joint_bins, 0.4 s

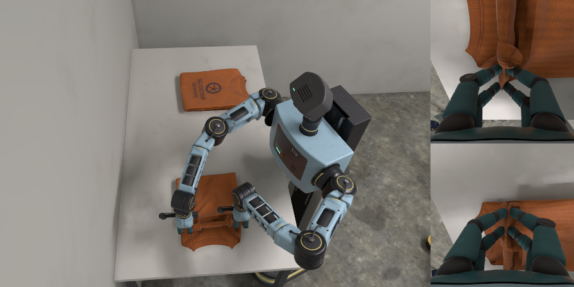R joints 93 -4 -106 44 -75 81 -21, 569 12 66, -1 0 -100, -38 -93 1, 1, tips 18 2 130, 19 19 130, -19 16 130, -19 -1 130. L joints 101 36 -107 122 -87 77 -28, 366 84 69, -1 0 -100, -38 -92 0, 2, tips 19 12 130, 19 -6 130, -19 -9 132, -19 8 132. Torso joints 631. Base. Camera 805 645 1492, -30 -53 -79, -89 46 3

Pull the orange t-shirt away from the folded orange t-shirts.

116 111 126 99 126 125 117 0 128 128 128 128 128 128 128 128 128 128 128 128 121 131 121 126 118 121 125 0 128 128 128 128 128 128 128 128 128 128 128 128 128 128 128 128
